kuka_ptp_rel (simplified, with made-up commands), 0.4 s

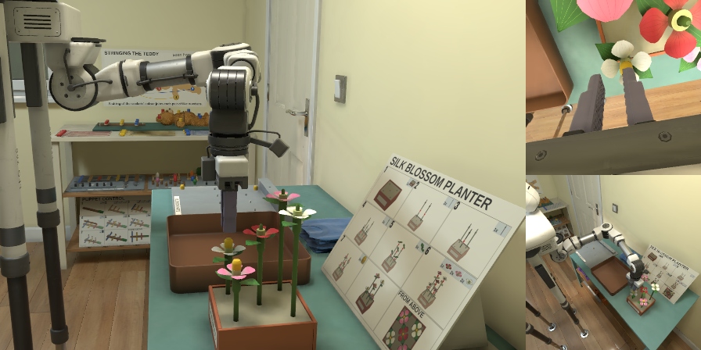R joints 6 100 95 99 81 84 75, 537 -428 185, 0 0 -100, 1 -100 0, 20. Torso joints 683. Base. Camera 434 -1248 466, 19 95 -23, 98 -19 2

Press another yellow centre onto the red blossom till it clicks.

PTP_REL {A1 -13.72, A2 1.11, A3 -1.20, A4 12.64, A5 0.28, A6 -1.18, A7 -0.33}
